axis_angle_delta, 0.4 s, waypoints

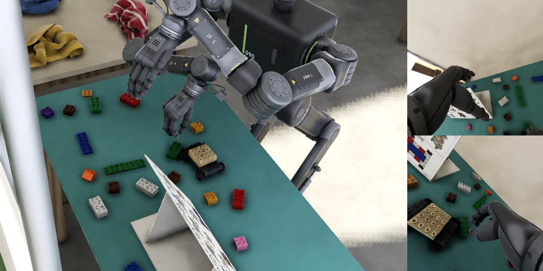R 331 -95 81, 0 1 -100, 99 -14 0, 9, tips 15 37 125, 24 60 125, 6 62 126, -10 40 66, -22 39 60. L 500 -59 397, 0 0 -100, -100 0 0, 96, tips 15 12 123, 21 -106 124, 4 -106 125, -13 -107 122, -28 -104 102. Base. Camera 1318 796 1341, -57 -45 -69, -68 73 8

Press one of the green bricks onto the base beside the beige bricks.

right position: 0.0 0.0 0.0; gripper: 0.3; thumb: 0.0 -0.1 0.0; index: 0.0 -0.2 0.0; middle: 0.0 -0.4 0.0; ring: 0.0 0.0 0.0; little: 0.0 0.0 0.0
left rotation: -0.99 -0.07 0.08 0.1
base: 0.0 0.0 0.0
